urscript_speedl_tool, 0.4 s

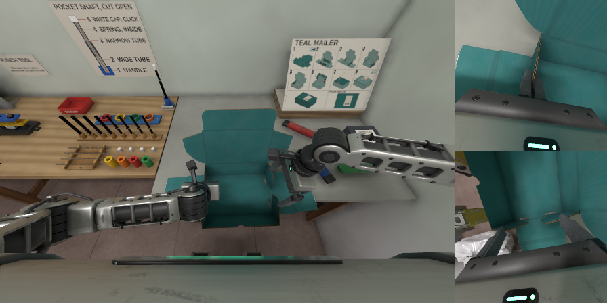R 158 455 190, -25 97 -1, -5 0 100, 110. L -82 523 223, -1 81 59, 100 0 2, 3. Base. Head 0 55. Camera 1326, 0 82 57, 100 0 0

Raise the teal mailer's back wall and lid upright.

speedl(in_tool([-0.023, 0.028, 0.038, 0.00, 0.02, -0.01]), a=5) # right
rq_move(19) # right
speedl(in_tool([0.000, 0.000, 0.000, 0.00, 0.00, 0.00]), a=5) # left
rq_move(247) # left
set_base([0.000, 0.000, 0.000])
set_head([0.00, 0.00])
